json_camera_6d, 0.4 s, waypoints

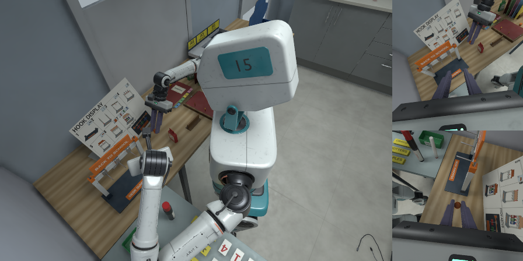R -208 -3 1069, -21 88 43, -87 -37 34, 20. L -182 105 775, -30 9 95, 89 -32 31, 38. Base. Camera 1012, -5 -61 -79
{"right": {"position": [-0.208, -0.003, 1.069], "rotation": [-0.455, 0.305, -0.837, -0.866, -0.370, 0.336], "gripper": 0.020}, "left": {"position": [-0.182, 0.105, 0.775], "rotation": [-0.330, -0.944, -0.016, 0.894, -0.319, 0.314], "gripper": 0.038}, "base": [0.000, 0.000, 0.000]}

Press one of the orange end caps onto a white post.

{"right": {"position": [-0.273, -0.041, 0.961], "rotation": [-0.634, 0.203, -0.746, -0.707, -0.542, 0.454], "gripper": 0.000}, "left": {"position": [-0.182, 0.105, 0.775], "rotation": [-0.330, -0.944, -0.016, 0.895, -0.318, 0.314], "gripper": 0.038}, "base": [0.000, 0.000, 0.000]}
